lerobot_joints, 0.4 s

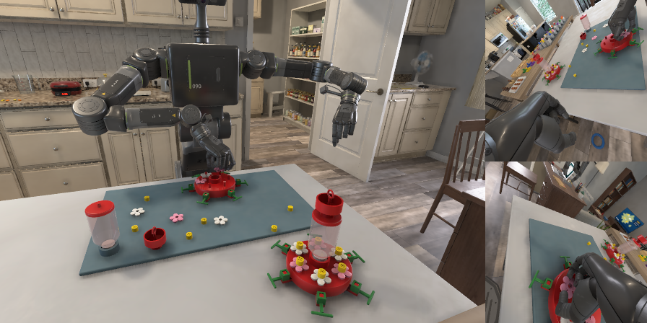R joints 60 36 -90 125 33 -61 45, 327 -5 58, 0 0 -100, 63 78 0, 14, tips 17 26 107, 17 66 108, 6 44 67, -10 41 60, -22 41 54. L joints 36 85 -41 100 108 -55 -40, 412 413 164, 0 -1 -100, -70 71 -1, 16, tips 15 -25 125, 15 -69 125, 6 -43 74, -10 -41 65, -22 -39 60. Torso joints 330. Base. Camera 1160 -195 462, -87 29 -39, 31 95 2
{"right_j1.pos": 59.6, "right_j2.pos": 35.9, "right_j3.pos": -90.1, "right_j4.pos": 125.1, "right_j5.pos": 33.2, "right_j6.pos": -61.2, "right_j7.pos": 44.9, "right_grip.pos": 15, "right_thumb_x.pos": 17.1, "right_thumb_y.pos": 26.2, "right_thumb_z.pos": 106.9, "right_index_x.pos": 17.3, "right_index_y.pos": 66.4, "right_index_z.pos": 107.8, "right_middle_x.pos": 6.2, "right_middle_y.pos": 44.1, "right_middle_z.pos": 67.4, "right_ring_x.pos": -9.7, "right_ring_y.pos": 41.4, "right_ring_z.pos": 59.7, "right_little_x.pos": -21.6, "right_little_y.pos": 40.7, "right_little_z.pos": 54.4, "left_j1.pos": 36.2, "left_j2.pos": 85.1, "left_j3.pos": -40.7, "left_j4.pos": 100.2, "left_j5.pos": 108.3, "left_j6.pos": -55.0, "left_j7.pos": -40.3, "left_grip.pos": 17, "left_thumb_x.pos": 14.7, "left_thumb_y.pos": -24.9, "left_thumb_z.pos": 124.7, "left_index_x.pos": 15.0, "left_index_y.pos": -68.8, "left_index_z.pos": 125.2, "left_middle_x.pos": 6.4, "left_middle_y.pos": -43.4, "left_middle_z.pos": 74.3, "left_ring_x.pos": -10.1, "left_ring_y.pos": -40.7, "left_ring_z.pos": 65.5, "left_little_x.pos": -21.6, "left_little_y.pos": -39.3, "left_little_z.pos": 59.6, "t1.pos": 330.1, "forward.pos": 0.0, "left.pos": 0.0, "turn_left.pos": 0.0}

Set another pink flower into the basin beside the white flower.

{"right_j1.pos": 59.2, "right_j2.pos": 35.8, "right_j3.pos": -90.2, "right_j4.pos": 124.7, "right_j5.pos": 32.8, "right_j6.pos": -60.9, "right_j7.pos": 44.8, "right_grip.pos": 12, "right_thumb_x.pos": 16.9, "right_thumb_y.pos": 27.4, "right_thumb_z.pos": 106.1, "right_index_x.pos": 18.3, "right_index_y.pos": 62.4, "right_index_z.pos": 106.4, "right_middle_x.pos": 6.3, "right_middle_y.pos": 44.0, "right_middle_z.pos": 66.6, "right_ring_x.pos": -9.8, "right_ring_y.pos": 41.0, "right_ring_z.pos": 58.8, "right_little_x.pos": -21.3, "right_little_y.pos": 40.6, "right_little_z.pos": 54.5, "left_j1.pos": 36.2, "left_j2.pos": 85.0, "left_j3.pos": -40.7, "left_j4.pos": 100.2, "left_j5.pos": 108.3, "left_j6.pos": -55.0, "left_j7.pos": -40.3, "left_grip.pos": 17, "left_thumb_x.pos": 14.8, "left_thumb_y.pos": -24.9, "left_thumb_z.pos": 124.8, "left_index_x.pos": 14.4, "left_index_y.pos": -69.3, "left_index_z.pos": 125.2, "left_middle_x.pos": 6.3, "left_middle_y.pos": -43.7, "left_middle_z.pos": 73.9, "left_ring_x.pos": -10.2, "left_ring_y.pos": -40.8, "left_ring_z.pos": 65.6, "left_little_x.pos": -20.7, "left_little_y.pos": -39.3, "left_little_z.pos": 58.9, "t1.pos": 330.1, "forward.pos": -0.1, "left.pos": -0.1, "turn_left.pos": 0.0}
